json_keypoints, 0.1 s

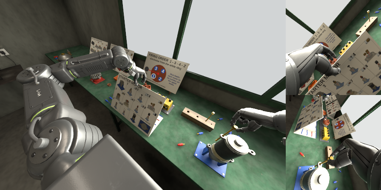R 478 -111 319, 0 1 -100, 56 83 1, 3, tips 13 27 105, 13 48 106, 5 36 57, -8 34 51, -18 33 46. L 454 357 317, 0 0 -100, -98 18 0, 33, tips 12 -16 105, 20 -62 105, 5 -63 106, -8 -34 55, -18 -33 50. Base. Camera 116 53 665, 55 45 -70, 64 -77 0
{"right": {"points": [477.9, -112.3, 439.4, 471.7, -120.2, 319.3, 484.6, -101.2, 319.6], "thumb": [13.1, 26.8, 104.9], "index": [13.2, 48.4, 106.2], "middle": [5.2, 36.5, 57.3], "ring": [-8.1, 34.5, 50.8], "little": [-18.2, 33.4, 45.7]}, "left": {"points": [454.3, 357.0, 437.1, 427.7, 361.3, 317.1, 480.3, 351.9, 317.1], "thumb": [12.4, -16.3, 104.7], "index": [19.7, -61.9, 105.2], "middle": [4.9, -62.7, 105.6], "ring": [-8.1, -33.8, 55.1], "little": [-18.2, -33.0, 50.3]}, "base": [0.0, 0.0, 0.000]}

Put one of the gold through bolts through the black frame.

{"right": {"points": [477.4, -113.4, 404.2, 472.1, -119.6, 284.1, 483.3, -103.0, 284.4], "thumb": [13.3, 33.7, 103.0], "index": [14.2, 42.1, 104.2], "middle": [5.2, 36.4, 57.1], "ring": [-8.1, 34.5, 50.7], "little": [-18.1, 33.4, 45.6]}, "left": {"points": [454.1, 357.1, 437.1, 427.3, 361.4, 317.1, 480.4, 352.0, 317.1], "thumb": [12.3, -16.3, 104.7], "index": [19.6, -61.8, 105.2], "ring": [-8.1, -33.5, 54.6], "little": [-18.0, -33.0, 50.4]}, "base": [-0.1, 0.0, 0.000]}
